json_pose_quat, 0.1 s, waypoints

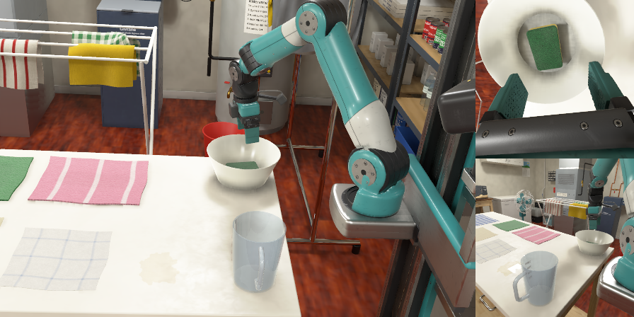R 497 -455 168, -13 -2 -99, -19 98 0, 81. Camera 644 1009 892, -7 -87 -48, -100 5 7
{"arm": {"position": [0.497, -0.455, 0.168], "rotation": [0.068, 0.095, -0.993, 0.006], "gripper": 0.081}}

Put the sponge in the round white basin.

{"done": true}
